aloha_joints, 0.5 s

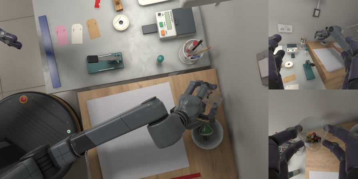R joints 15 1 28 101 0 -63 115, 695 -588 128, 72 -30 -63, -63 -65 -42, 50, tips 22 -35 176, 22 34 175, -22 33 176, -22 -33 176. L joints -3 16 -3 119 -91 62 -140, 550 4 332, 38 -92 -7, -90 -39 18, 151, tips 22 88 176, 22 -88 176, -22 -88 176, -22 88 176. Torso joints 683. Camera 502 -396 1064, 7 4 -100, 57 -82 1
[-0.056, 0.281, -0.047, 2.068, -1.593, 1.077, -2.448, 1.00, 0.022, 0.088, 0.176, 0.022, -0.088, 0.176, -0.022, -0.088, 0.176, -0.022, 0.088, 0.176, 0.257, 0.013, 0.485, 1.755, -0.004, -1.100, 2.008, 0.33, 0.022, -0.035, 0.176, 0.022, 0.034, 0.175, -0.022, 0.033, 0.176, -0.022, -0.033, 0.176, 0.683]

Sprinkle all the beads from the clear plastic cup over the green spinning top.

[-0.057, 0.281, -0.048, 2.069, -1.594, 1.076, -2.448, 1.00, 0.022, 0.088, 0.176, 0.022, -0.088, 0.176, -0.022, -0.088, 0.176, -0.022, 0.088, 0.176, 0.298, -0.057, 0.635, 1.835, 0.048, -1.230, 2.187, 0.23, 0.022, -0.022, 0.173, 0.022, 0.016, 0.171, -0.022, 0.015, 0.171, -0.022, -0.015, 0.171, 0.683]
